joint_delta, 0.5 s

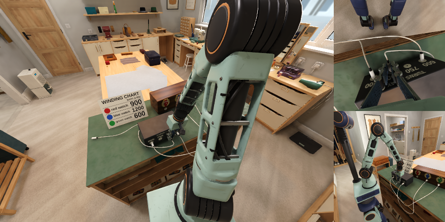R joints 25 19 14 136 15 26 -36, 366 -16 952, 5 19 -98, -20 96 18, 11. Torso joints 419. Camera -2 113 1558, 69 -19 -70, -27 -96 0

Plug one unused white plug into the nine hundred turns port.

R486513497477494504515489
